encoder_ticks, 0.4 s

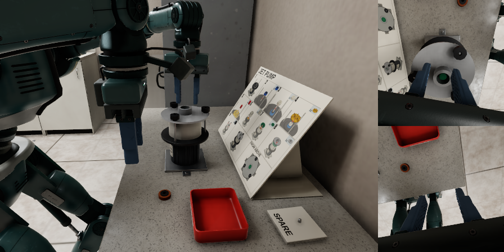R joints 114 63 -99 116 -75 96 -128, 392 -266 217, 0 1 -100, 1 -100 -1, 50. L joints 105 10 -93 74 104 -93 -39, 497 2 219, 0 0 -100, -98 22 0, 37. Torso joints 331. Base. Camera 462 -614 404, 6 92 -40, 100 -6 0
3340,2759,923,3365,1197,3137,596,50,3241,2159,986,2889,3233,985,1609,37,331,0,0,2048

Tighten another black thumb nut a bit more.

3340,2760,922,3365,1197,3137,596,50,3260,2157,947,2856,3262,1003,2164,37,331,0,0,2048
